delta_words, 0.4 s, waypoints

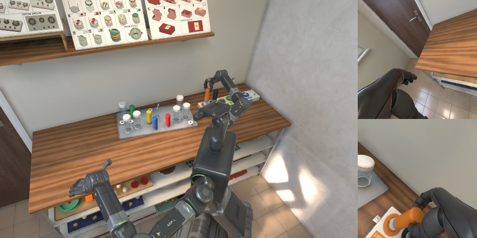R 289 1037 1504, 0 100 -1, -52 0 86, 31, tips 15 22 124, 24 69 126, 6 69 125, -10 42 56, -22 42 51. L -378 954 510, 0 100 0, 95 0 -31, 96, tips 15 12 123, 21 -106 124, 4 -106 125, -13 -107 122, -28 -104 102. Base. Camera 2064, 3 68 74, 100 -4 0

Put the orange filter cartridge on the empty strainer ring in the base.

R down 2 tipaway 0 close 14t503522494i498488497m500492497r500500500l501499500 L left 1 up 1 tipaway 0 B500500500
